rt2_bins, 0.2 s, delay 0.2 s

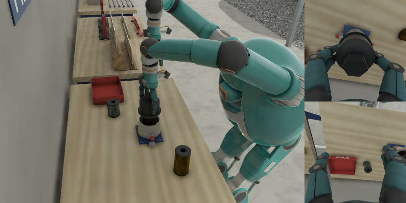R 407 -268 225, 0 0 -100, 0 100 0, 126, tips 0 -75 146, 12 74 147, -12 74 147. L 518 -3 150, 0 0 -100, -4 100 0, 71, tips 0 46 145, 12 -42 147, -12 -42 147. Base. Camera 840 885 775, -30 -79 -54, -94 34 2

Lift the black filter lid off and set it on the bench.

0 128 128 128 128 128 128 0 128 128 128 128 128 128 128 128 128 139 140 142 128 128 128 141 128 128 128 128 128 128 128 128 128 128 128 128
